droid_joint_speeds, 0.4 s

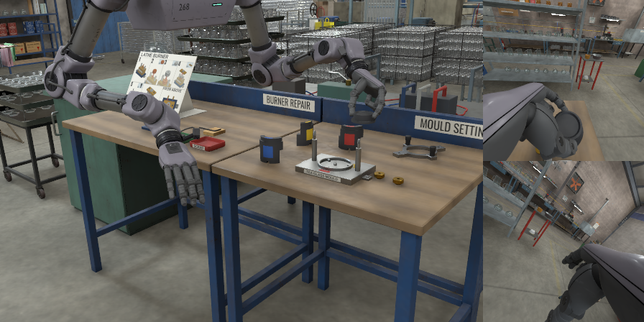R joints -42 12 130 150 45 -130, 282 -264 92, 26 -13 -96, 87 -40 30, 96, tips 15 -12 123, 26 105 124, 5 106 125, -16 106 122, -40 102 103. L joints -10 23 125 36 -66 42, 447 251 209, 8 -61 -79, -97 -23 8, 32, tips 14 -14 124, 23 -77 126, 5 -45 63, -12 -42 56, -28 -39 51. Torso joints 577. Base. Camera 1091 -953 552, -64 69 -33, 74 67 -4

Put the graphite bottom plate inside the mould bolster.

[0.00, 0.00, 0.00, 0.00, 0.00, 0.00, 0.00, 0.000, 0.000, 0.000, 0.000, 0.000, 0.000, 0.000, 0.000, 0.000, 0.000, 0.000, 0.000, 0.000, 0.000, 0.000, -0.86, 0.35, 0.11, -0.26, 0.87, 0.39, 0.82, 0.000, 0.000, 0.000, 0.000, 0.000, 0.000, 0.000, -0.002, -0.002, 0.000, -0.003, -0.003, 0.000, 0.000, 0.000, 0.000, -0.001, 0.000, 0.000]
